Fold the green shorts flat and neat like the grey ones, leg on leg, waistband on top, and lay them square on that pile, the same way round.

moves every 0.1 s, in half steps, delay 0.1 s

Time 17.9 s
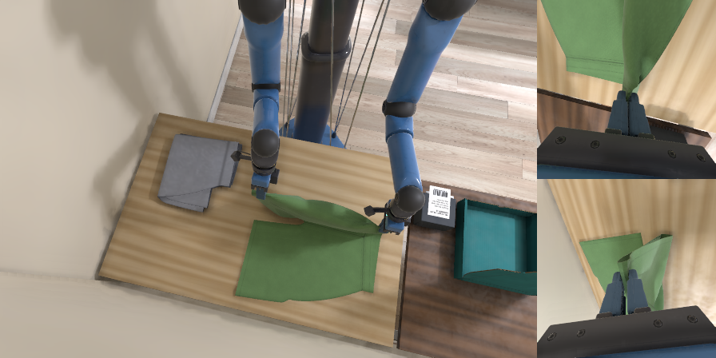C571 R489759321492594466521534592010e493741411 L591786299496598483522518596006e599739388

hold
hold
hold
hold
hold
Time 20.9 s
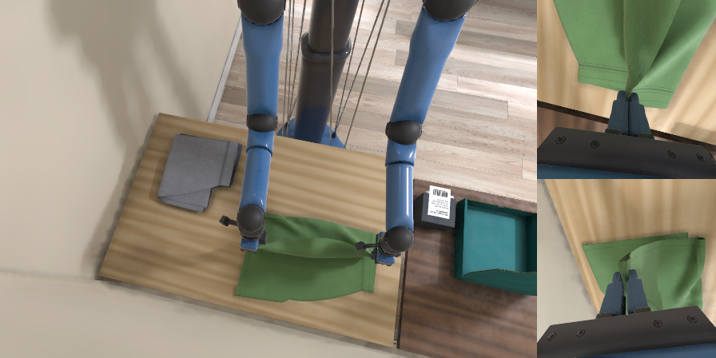C571 R481785283496598481518519596010e490735374 L586800278498600490517510598006e596728363

R495526472506500500500 L497514486504498500500
R498514484 L497506493
hold
hold
L501498502
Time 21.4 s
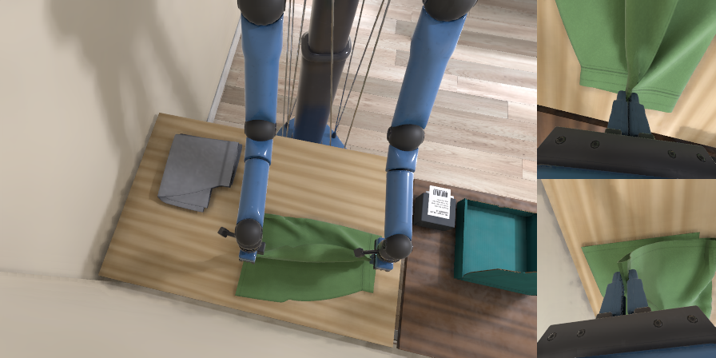C571 R480790278496599485518516597010e489731367 L586803275498600493516508598006e595724357

hold
hold
hold
L500498500
R500498500e499510498 Le500514504
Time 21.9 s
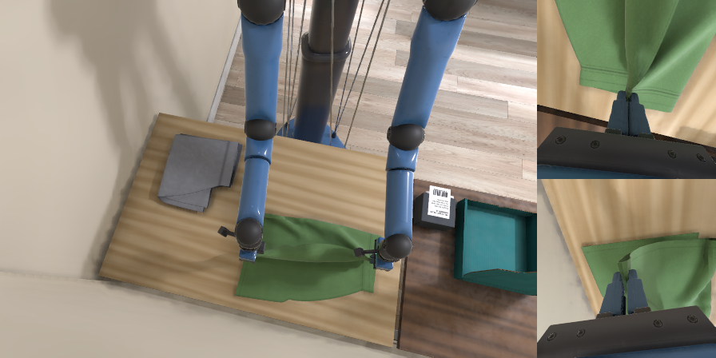C571 R480790278496599485518516597010e489731367 L586803275498600493516508598006e595724357

Re499518498 Le500524506
Re499524498 Le500528506
Re499524498 Le500530504
Re499528496 Le500534506
R500498500e499532496 L500498500e500536504
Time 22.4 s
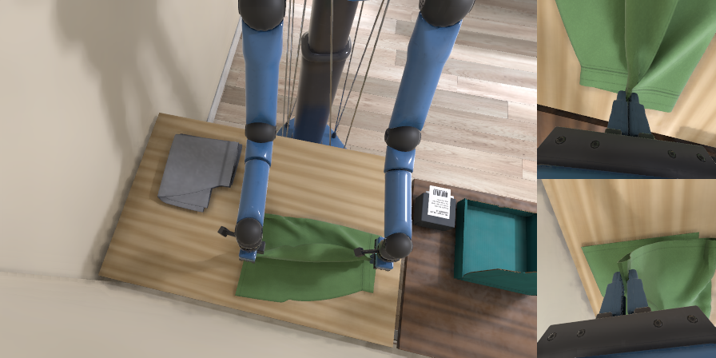C571 R480789278496599485518516597010e489736367 L586802275498600492516508598006e595730358

Re500534494 Le500538504
Re500536494 Le501540502
Re499536492 Le501542502
Re499536492 Le500540500
Re498534490 Le500540500
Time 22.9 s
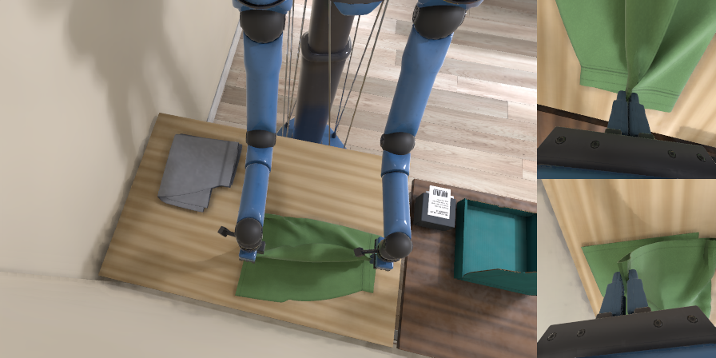C571 R480789278496599485518516597010e489746365 L586802275498600492516508598006e595741359

Re498534490 Le499538498
Re498534490 Le499538496
Re497534488 Le500538496
Re499534487 Le500538496
Re499532487 Le500536494
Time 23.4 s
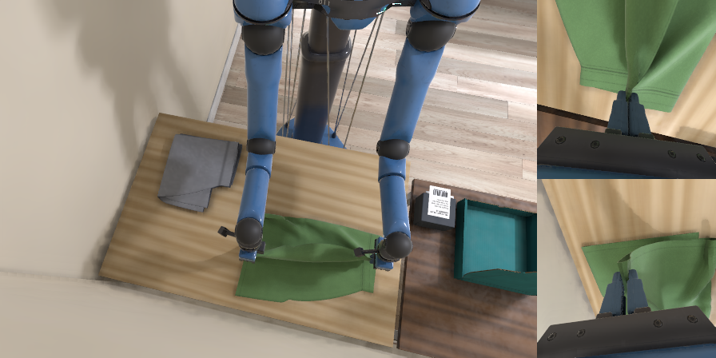C571 R480789278496599485518516597010e489756363 L586802275498600492516508598006e595752359

Re499530487 Le500534494
R500500500e497526488 Le500528494
Re498520490 Le500524496
Re499516492 L501502502e499518496
Le499514498
